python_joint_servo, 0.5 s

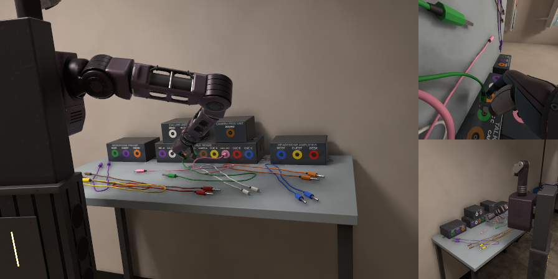R joints 29 79 -65 109 14 -3 -9, 469 -296 46, 74 -18 -65, 25 97 1, 4, tips 14 27 104, 13 49 106, 6 38 53, -9 36 47, -18 35 42. Torso joints 645. Base. Camera -843 -547 363, 97 12 -19, 10 -99 -8
arm.servo_j([0.506, 1.375, -1.128, 1.902, 0.248, -0.060, -0.153])
arm.gripper.move(0.004)
arm.move_thumb(0.014, 0.027, 0.104)
arm.move_index(0.013, 0.049, 0.106)
arm.move_middle(0.006, 0.038, 0.053)
arm.move_ring(-0.009, 0.036, 0.047)
arm.move_little(-0.018, 0.035, 0.042)
torso.move(0.645)
base.move(0.000, 0.000, 0.000)

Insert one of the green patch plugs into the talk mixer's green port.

arm.servo_j([0.582, 1.371, -1.206, 1.873, 0.257, -0.025, -0.169])
arm.gripper.move(0.000)
arm.move_thumb(0.015, 0.039, 0.100)
arm.move_index(0.015, 0.037, 0.102)
arm.move_ring(-0.009, 0.036, 0.046)
